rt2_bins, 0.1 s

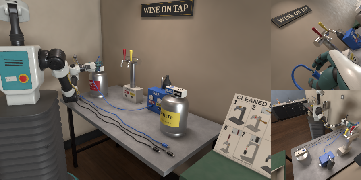R 551 -431 1043, 72 -70 1, -69 -71 15, 30, tips 16 25 124, 24 70 126, 6 70 125, -10 41 61, -22 40 55. Base. Camera -1148 -401 1363, 93 -19 -32, -20 -98 1

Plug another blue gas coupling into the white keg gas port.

0 125 131 128 128 128 128 174 127 128 128 128 128 128 128 128 128 128 128 129 128 129 129 128 128 128
